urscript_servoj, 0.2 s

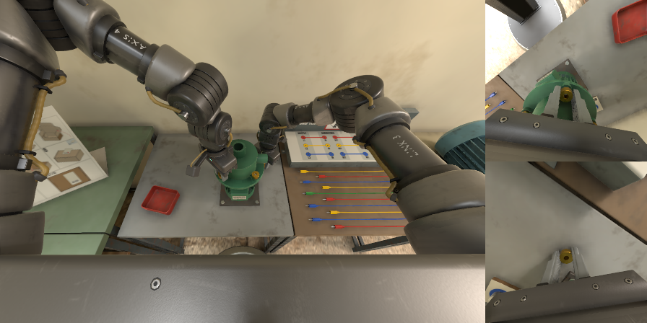R joints 87 5 -125 74 -56 6 27, 558 -105 18, 0 0 -100, -71 -70 0, 22. L joints 117 6 -117 125 -55 9 159, 388 67 217, 0 0 -100, 73 69 0, 22. Torso joints 722. Base. Head 0 55. Camera 122 0 667, 57 0 -82, 0 -100 0
servoj([1.5215, 0.0899, -2.1773, 1.2974, -0.9691, 0.1053, 0.4796]) # right
rq_move(204) # right
servoj([2.0384, 0.0971, -2.0387, 2.1838, -0.9686, 0.1561, 2.7804]) # left
rq_move(204) # left
set_torso([0.722])
set_base([0.000, 0.000, 0.0000])
set_head([-0.0014, 0.9603])

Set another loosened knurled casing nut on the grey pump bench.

servoj([1.5214, 0.0896, -2.1774, 1.2976, -0.9690, 0.1044, 0.4800]) # right
rq_move(255) # right
servoj([2.0380, 0.1015, -2.0242, 2.1876, -0.9815, 0.1610, 2.9565]) # left
rq_move(254) # left
set_base([0.000, 0.000, 0.0001])
